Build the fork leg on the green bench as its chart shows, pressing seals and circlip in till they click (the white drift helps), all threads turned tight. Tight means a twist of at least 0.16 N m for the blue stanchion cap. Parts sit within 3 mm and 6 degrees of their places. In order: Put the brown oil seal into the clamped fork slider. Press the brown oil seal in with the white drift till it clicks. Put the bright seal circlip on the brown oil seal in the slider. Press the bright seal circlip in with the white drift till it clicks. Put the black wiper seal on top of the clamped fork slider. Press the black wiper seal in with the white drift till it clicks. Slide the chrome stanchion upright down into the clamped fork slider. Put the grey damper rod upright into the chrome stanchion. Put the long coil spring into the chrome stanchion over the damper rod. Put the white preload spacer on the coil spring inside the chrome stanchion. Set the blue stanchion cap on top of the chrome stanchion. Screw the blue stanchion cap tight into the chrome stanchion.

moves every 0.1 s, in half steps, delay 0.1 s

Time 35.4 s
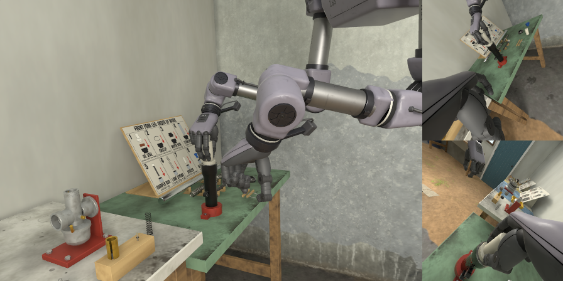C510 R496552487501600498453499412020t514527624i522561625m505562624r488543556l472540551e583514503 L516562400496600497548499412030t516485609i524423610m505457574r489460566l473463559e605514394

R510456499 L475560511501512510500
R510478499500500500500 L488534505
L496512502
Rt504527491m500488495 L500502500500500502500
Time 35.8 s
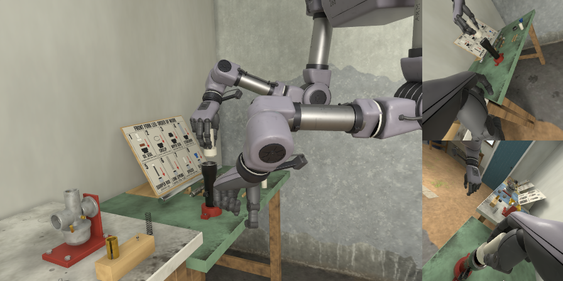C510 R498544487501600498453499412020t514527624i522561625m505562624r488543556l472540551e584514503 L512572402490600498542502409030t516485609i524423610m505457574r489460566l473463559e602514394

hold
R500498500
B500499499
B498494493
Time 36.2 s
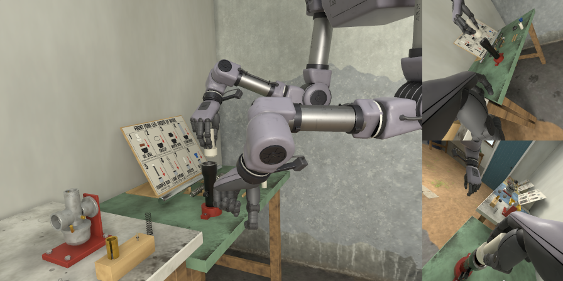C510 R498544487501600498453499412020t514527624i522561625m505562624r488543556l472540551e584514503 L512572402489599498542502409030t516485609i524423610m505457574r489460566l473463559e602514394

B493484481
B488472466
B483460452
B479452442
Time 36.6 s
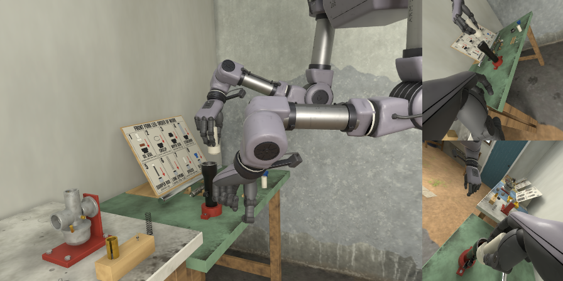C510 R506544507501600498445499416020t514527624i522561625m505562624r488543556l472540551e593514515 L512572421489599499534502406030t516485609i524423610m505457574r489460566l473463559e602514405

B475446434
L504500502 B473442429
B472441428
B473442429
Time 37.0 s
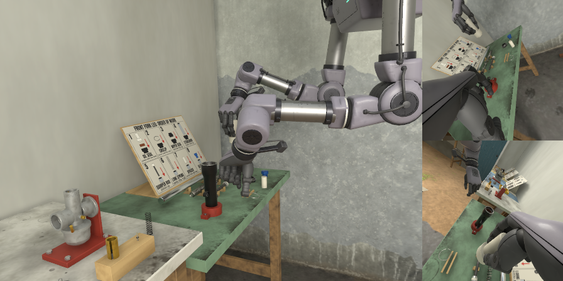C510 R528544544500600498431499427020t514527624i522561625m505562624r488543556l472540551e618514540 L519572459489599501517502401030t516485609i524423610m505457574r489460566l473463559e605514430

B474444431
B477451439
B480457447
L498500496 B485467460
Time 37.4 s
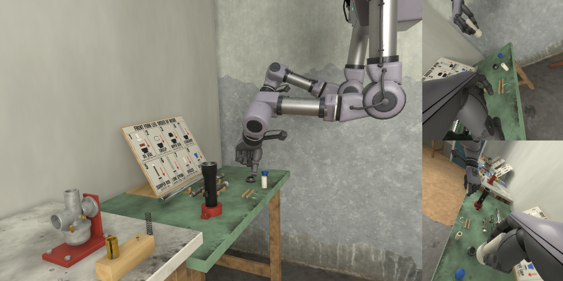C510 R559544580500600498418498442020t514527624i522561625m505562624r488543556l472540551e646514557 L534572498490599503497502400030t516485609i524423610m505457574r489460566l473463559e612514452

B491478474
B496490487
Rt505527490i499486495m500487494
hold
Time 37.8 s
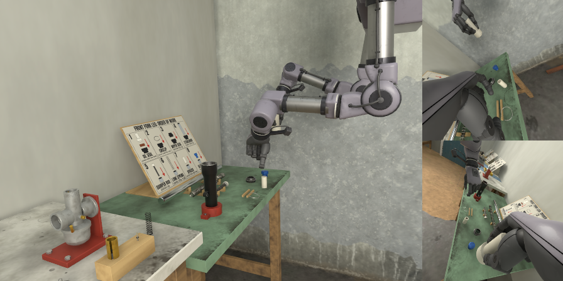C510 R572544591500600498415499448020t514527624i522561625m505562624r488543556l472540551e654514561 L541572511490599503490502400030t516485609i524423610m505457574r489460566l473463559e614514458

hold
hold
hold
hold
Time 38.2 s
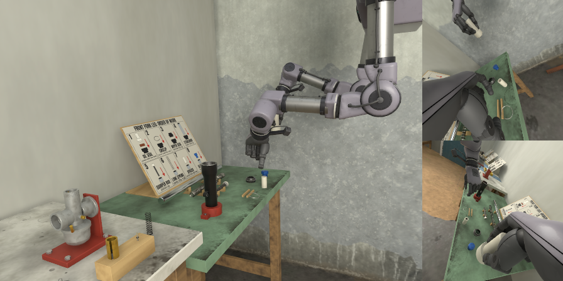C510 R571544590500600498415499448020t516527624i522561625m505562624r488543556l472540551e653514561 L540572510490599503491502400030t516485609i524423610m505457574r489460566l473463559e614514457

L494522508502504502500
L489546517504508506500
Rt502527491 L482566527506512508500
L480578531508516508500
